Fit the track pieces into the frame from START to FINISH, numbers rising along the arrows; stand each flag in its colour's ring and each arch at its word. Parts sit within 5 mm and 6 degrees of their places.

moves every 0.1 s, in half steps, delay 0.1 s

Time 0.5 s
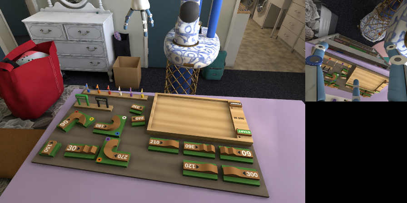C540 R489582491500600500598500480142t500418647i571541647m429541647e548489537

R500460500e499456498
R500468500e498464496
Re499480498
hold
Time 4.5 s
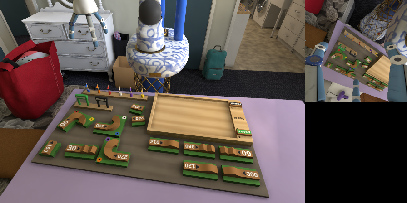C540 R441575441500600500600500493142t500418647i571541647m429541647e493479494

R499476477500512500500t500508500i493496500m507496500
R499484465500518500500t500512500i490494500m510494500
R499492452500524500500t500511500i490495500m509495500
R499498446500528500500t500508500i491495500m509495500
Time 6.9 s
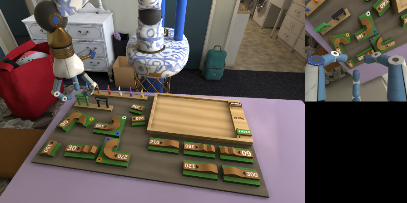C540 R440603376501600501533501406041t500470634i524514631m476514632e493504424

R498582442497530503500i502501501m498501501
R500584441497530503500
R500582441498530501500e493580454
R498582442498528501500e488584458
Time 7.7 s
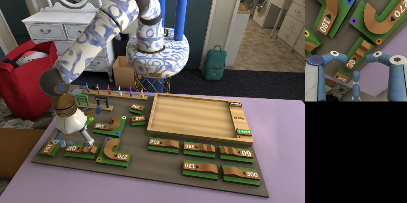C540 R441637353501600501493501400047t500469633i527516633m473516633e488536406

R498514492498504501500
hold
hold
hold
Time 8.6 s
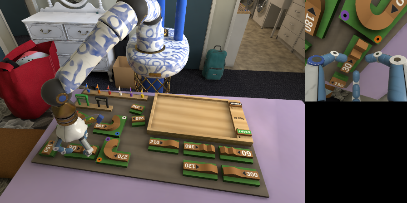C540 R440642351500600500489500401047t500469633i527516633m473516633e487540404

R498522501
R500518500
R500512500t500502500i498498500m503498500
R500508500t500507500i493496500m507496500
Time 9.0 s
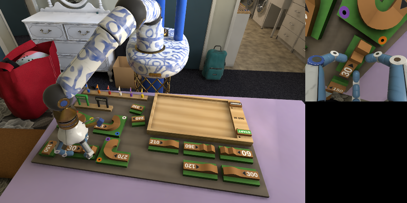C540 R440646351500600500489500401047t500469633i527516633m473516633e486543404

Rt500511500i490494500m511494500
R500502500t500511500i490495500
Rt500501498i499499498m501499498
Rt500503496i498497496m501497496
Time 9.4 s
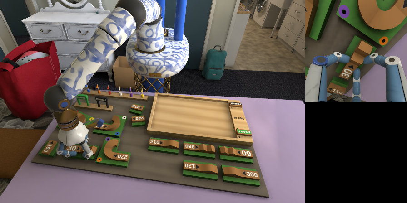C540 R440647351500600500489500401031t500475634i519513634m482513634e486543404

Rt500506495i496494494m504494494
Ri496495496
Rt500509497i495494497m506494497
Ri496494498
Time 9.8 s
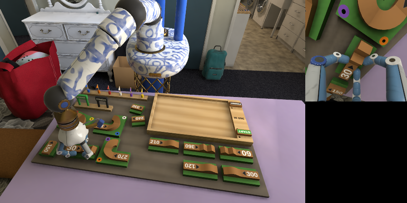C540 R440647351500600500489500401030t500474632i518512631m482512631e486544404

Rm504493498
Rt500508496m503493497
R500498500
hold
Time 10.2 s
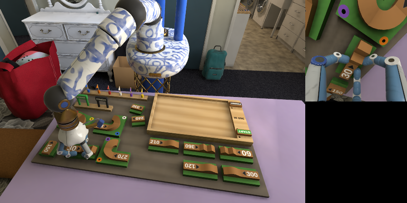C540 R440647351500600500489500401029t500475633i517512631m483512631e486543404

Ri498493498m502492497
hold
hold
R500486500
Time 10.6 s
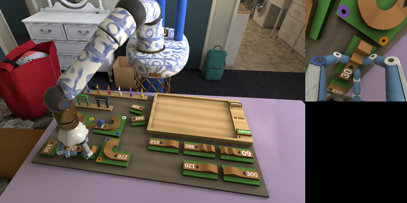C540 R440647351500600500489500401029t500474633i517512631m483512632e486543404

R501470502
R509448503500494500500
R523432505500486500500i500493497m501492497
R545436509500470500500
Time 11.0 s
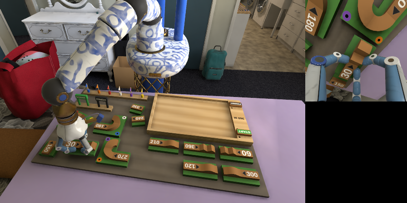C540 R441640352500600500492500400029t500474633i517512631m483512632e487539405

R569454511502454499500e549444516
R593476514502440499500e558450517
R611490517502428499500e559450521
R618496521502422499500t500509495i501493499e556452524
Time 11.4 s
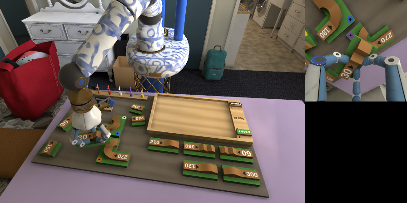C540 R456632354500600499527499404029t500474633i517512631m483512631e496527408

R620498520500420500500e552456525
R622500519500420500500
R620498520502420499500
R620498520502420499500
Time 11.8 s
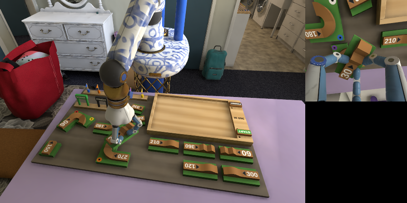C540 R481631359500600499576499435029t500474633i517511631m483512631e507517414

R620498520500420500500
R620498520500420500500
R620498520500420500500e543486522
R620498520502420499500
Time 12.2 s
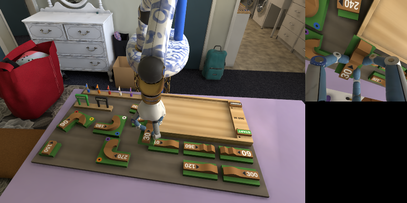C540 R506631364500600499599500487029t500474633i518511631m483512631e515511420

R622500519502420499500
R620498520500420500500
R620498520500422500500
R620498520499422498500
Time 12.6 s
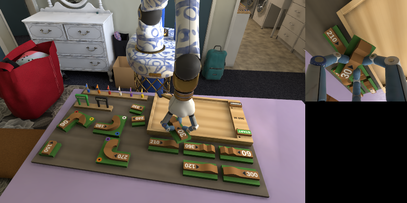C540 R531631368500600500590500544029t500474633i518511631m483512631e524509424

R620500520499422498500e542508512
R617498519500422500500
R616500519500424500500
R602508517500432500500
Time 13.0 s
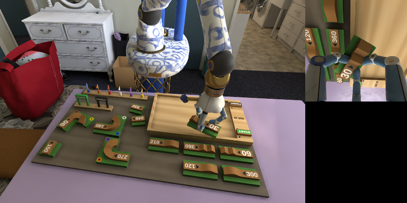C540 R556631373500600500552500586029t500474633i518511631m483512631e532511426

R582514513499444498500
R558520511499460498500
R533520506499476498500
R516512503
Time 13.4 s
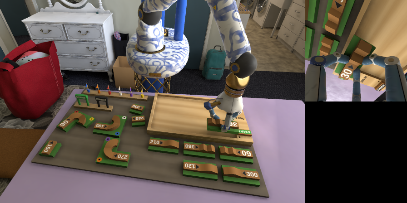C540 R571634376501600501517499598029t500474633i518511631m483512631e538516426

hold
hold
R500500500500500500500
Rm500493498
hold
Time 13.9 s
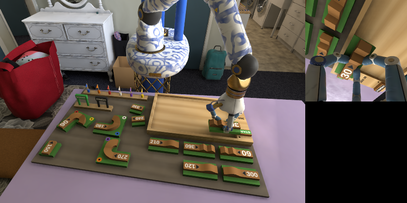C540 R573635376501600500515499599029t500474633i518511631m483512631e539517425

R499502503
R497508503501500502500
R495510504503500503500
R497510503
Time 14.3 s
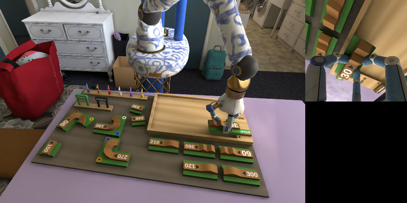C540 R572636376500600501515499599029t500474633i518511631m483512631e539517425

R498510501
R498510501
R500510500
R501512502t500510494
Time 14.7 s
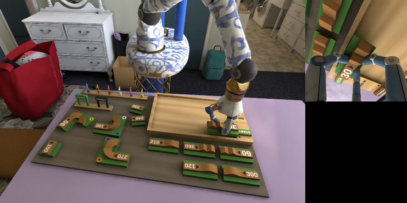C540 R572639377499600502515498599029t500474633i518511631m483512631e539519424

R500512500
R500512500
R501510497
R501510497
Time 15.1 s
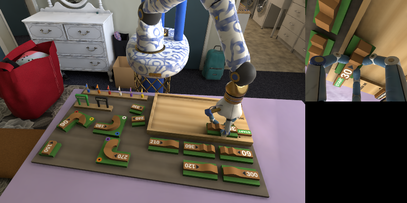C540 R572641377499600502515498599029t500474632i518512631m483512631e540521423

R501508497
R502508499
hold
hold
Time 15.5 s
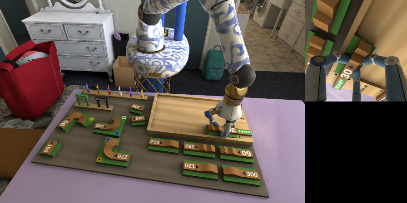C540 R572643376499600502515498599029t500474632i518511631m483512631e540522423

hold
Rt500505497i500497499m500497499
Rt500501500i499500500m501500500
Rt500499500i501500500m499500500
Rt500498500i502501500m498501500
R500496500t500498500i503501500m497501500
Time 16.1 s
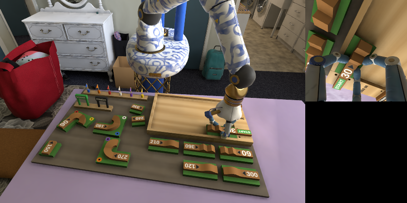C540 R572643376499600502515498599031t500473633i518512631m483512631e540522422

R500494500t500497500i503501500m496501500
R500488500t500495500i507503501m492503501
R500478500t500497500
R499466498t500499500
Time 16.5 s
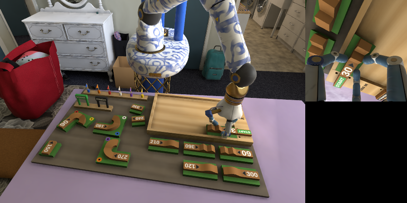C540 R573641376499600502515498599041t500469633i523514632m478514632e540522423

R500460494
R505470482m498500500
R511484463i501500500e506516492
R516496440e510540480
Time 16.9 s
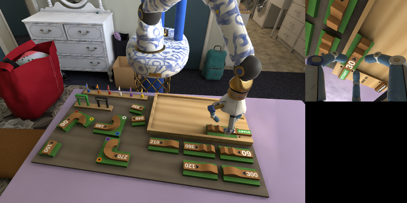C540 R573635374500600502515498599046t500469633i526516632m474516632e539519424

R522506426497498499500
R521518422
R518528431
R513530450497500499500
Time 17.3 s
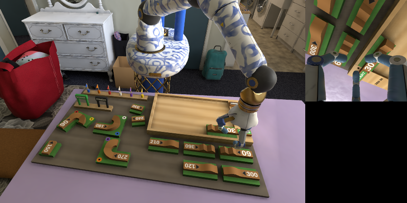C540 R578637359500600501514499599046t500469633i526516632m473516632e541530418

R510522467
R505510484
R501504496
hold
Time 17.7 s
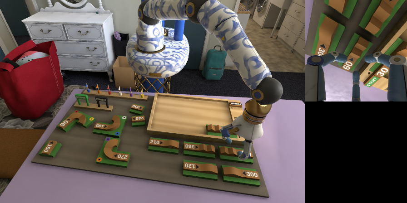C540 R580641353500600501514499599046t500469633i526516632m473516632e542541414

hold
R499508498
R499516498
R499522498
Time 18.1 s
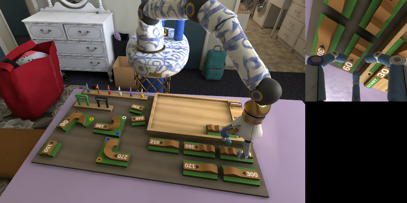C540 R579642353500600500515500599046t500469633i526516632m473516632e542541414

R500522500
R500518500
R500514500t500502500i498499500m502499500
R500508500t500507500i493496500m507496500
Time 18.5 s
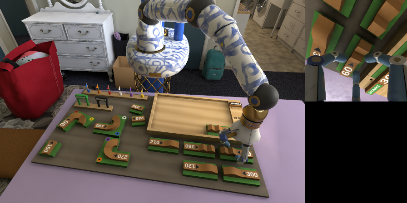C540 R579646353500600500515500599046t500469633i526516632m473516632e542544414

R500504500t500511500i490494500m510494500
Rt500511500i491494500m510494500
Rt500500499i500500499m500500499
Rt500502497i499497497m501498497
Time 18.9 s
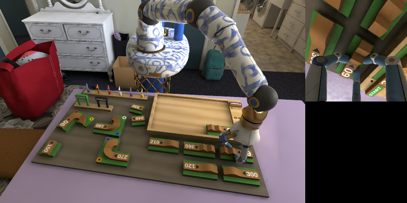C540 R579647353500600500515500599031t500475634i519513634m481513633e542545413

Rt500505495i496496494m504496494
hold
Rt500508497i493495496m506495497
R500496500i495495498
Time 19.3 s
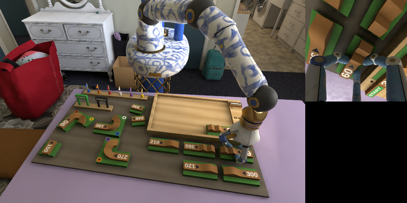C540 R579647353500600500515500599030t500475632i518513630m482513630e542545413

R500486500m503495499
R499470503i497494498
R489444510
R475426519
